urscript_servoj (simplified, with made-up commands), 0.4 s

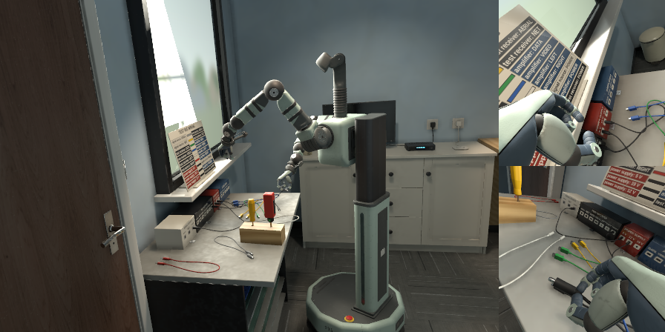R joints 92 9 58 111 13 17 -43, 317 148 92, -39 32 -86, 63 78 0, 0, tips 15 30 90, 16 45 92, 5 37 54, -8 36 48. L joints 162 25 -32 106 -26 -24 -31, 481 386 305, -3 -17 -98, -99 16 0, 10, tips 15 -24 90, 14 -55 91, 5 -37 62, -8 -34 56. Torso joints 735. Base. Camera -883 1618 739, 68 -69 -25, -72 -69 -8
right: servoj([1.6054, 0.1521, 1.0188, 1.9369, 0.2214, 0.2942, -0.7420])
right: rq_move(255)
right: set_thumb([0.015, 0.030, 0.090])
right: set_index([0.016, 0.045, 0.092])
right: set_middle([0.005, 0.037, 0.054])
right: set_ring([-0.008, 0.036, 0.048])
left: servoj([2.8299, 0.4285, -0.5625, 1.8441, -0.4544, -0.4228, -0.5388])
left: rq_move(225)
left: set_thumb([0.015, -0.024, 0.090])
left: set_index([0.014, -0.055, 0.091])
left: set_middle([0.005, -0.037, 0.062])
left: set_ring([-0.008, -0.034, 0.056])
set_torso([0.735])
set_base([0.000, 0.000, 0.0000])

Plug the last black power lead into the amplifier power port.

right: servoj([1.7195, 0.2203, 1.0650, 2.0132, 0.2796, 0.2318, -0.6677])
right: set_thumb([0.015, 0.033, 0.089])
right: set_index([0.017, 0.042, 0.090])
left: servoj([2.8298, 0.4291, -0.5627, 1.8420, -0.4546, -0.4246, -0.5383])
left: rq_move(226)
left: set_middle([0.005, -0.037, 0.063])
